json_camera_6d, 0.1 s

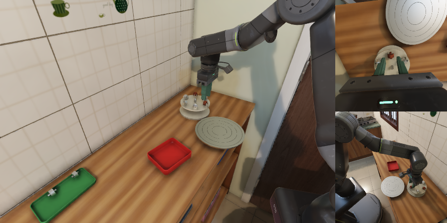R 175 -75 824, 2 83 56, -61 46 -65, 31. Base. Camera 520, -3 -82 -57
{"arm": {"position": [0.175, -0.075, 0.824], "rotation": [0.793, 0.326, -0.514, -0.608, 0.458, -0.648], "gripper": 0.031}, "base": [0.000, 0.000, 0.000]}

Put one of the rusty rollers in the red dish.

{"arm": {"position": [0.175, -0.072, 0.826], "rotation": [0.790, 0.330, -0.517, -0.613, 0.462, -0.641], "gripper": 0.031}, "base": [0.000, 0.000, 0.000]}
